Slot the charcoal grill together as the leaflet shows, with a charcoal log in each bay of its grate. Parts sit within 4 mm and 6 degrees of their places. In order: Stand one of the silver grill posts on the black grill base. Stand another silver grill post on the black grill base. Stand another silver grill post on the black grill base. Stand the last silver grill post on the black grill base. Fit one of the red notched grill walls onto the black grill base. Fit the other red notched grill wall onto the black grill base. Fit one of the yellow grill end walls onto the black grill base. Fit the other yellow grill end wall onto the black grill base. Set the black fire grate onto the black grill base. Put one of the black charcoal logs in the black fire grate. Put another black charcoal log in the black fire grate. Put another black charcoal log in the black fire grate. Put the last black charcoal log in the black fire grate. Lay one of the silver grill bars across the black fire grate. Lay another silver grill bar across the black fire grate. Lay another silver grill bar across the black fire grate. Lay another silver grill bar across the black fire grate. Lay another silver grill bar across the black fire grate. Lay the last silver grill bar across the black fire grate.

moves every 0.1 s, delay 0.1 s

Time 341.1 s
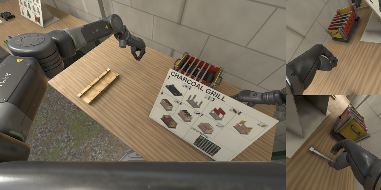C558 R624656329500600500421500562030t515524625i523569626m507569626r490540566l479539560e630559259 L490622387500600500405500469000t514460624i523452625m506450625r490459561l478460555e425559318 E500558

R499503499e499507499
R499509498t500506499i500494499m500493499e498510502
R499514499t500505499i500494499m500493499e497513504
R500517499t500505500i500494500m500494500e496516506
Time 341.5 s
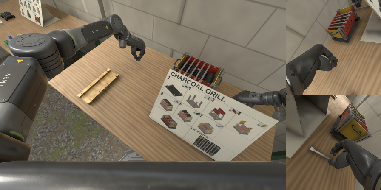C558 R624658328500600500421500562018t515530625i524563626m507563626r490540566l479539560e630562259 L490622387500600500405500469000t514460624i523452625m506450625r490459561l478460555e425559318 E500558

R499517499t500503500i500496500m500495500e495515504
R499512499t500503500i500496500m500495500e496512503
R499506499t500504500i500495500m500494500e498508502
Rm499500500
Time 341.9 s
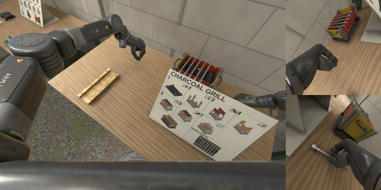C558 R624665328500600500421500562008t515534624i524558625m507556626r490540566l479539560e628567260 L490622387500600500405500469000t514460624i523452625m506450625r490459561l478460555e425559318 E500558

Rt500499500i500495500
Rt500504499i500499500m499497499
Rt500508498i499496498m500494498r500500498l500500498
Rt501511497m500493498r500500497
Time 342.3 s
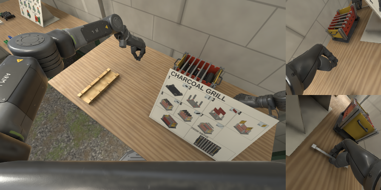C558 R624665329500600500421500562006t515534625i524554626m506555626r490540566l479539560e628567260 L490622387500600500405500469000t514460624i523452625m506450625r490459561l478460555e426559318 E500558

Ri499496498l500500497
Rr500500497
Rr500500497l501500498
Rr500500497l501501498
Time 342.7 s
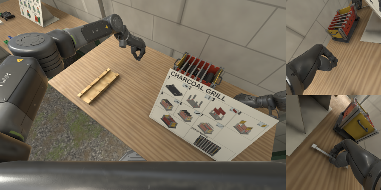C558 R624665329500600500421500562004t515535625i524554625m506554626r490540563l479539557e628567260 L490622387500600500405500469000t514460624i523452625m506450625r490459561l478460555e426559318 E500558

hold
R499498499r500500497l500500498
R498494500
R496486503r500501497l500500498e502497495
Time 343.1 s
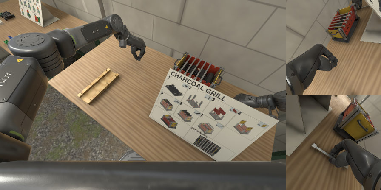C558 R624665328500600500421500562004t516535625i524554625m506554626r491540559l479540554e628567260 L490622387500600500405500469000t514460624i523452625m506450625r490459561l478460555e425559318 E500558

R492473508500499500500
R487462513
R481453519r499501499l500501499
R478450523500499500500
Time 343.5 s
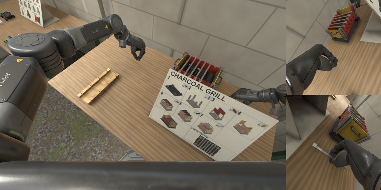C558 R621654332500600500421500561004t516535625i524554625m506554626r491541557l479540553e629564258 L490622387500600500405500469000t514460624i523452625m506450625r490459561l478460555e425559318 E500558

R475450526
R472452529500499500500r500502499l500501499
R469456532500499500500
R468459534e493495524
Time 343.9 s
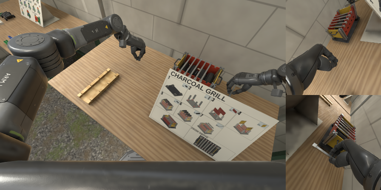C558 R611636343500600500420500560004t516535625i524554625m506554626r490542556l478542551e630559259 L490622387500600500405500469000t514460624i523452625m506450625r490459561l478460555e425559318 E500558

R466463536501499500500e491495528
R465469537501499500500e488496532
R466479535500499500500
R470488532500499500500
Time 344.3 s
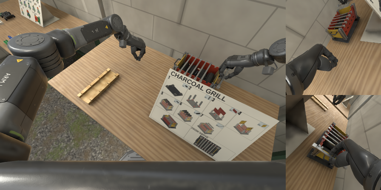C558 R598623358500600500419500559004t516535625i524554625m506554626r490543556l478542551e627557269 L490622387500600500405500469000t514460624i523452625m506450625r490459561l478460555e425559318 E500558

R477499524
R486508514
R493513505
R497512500m500494497
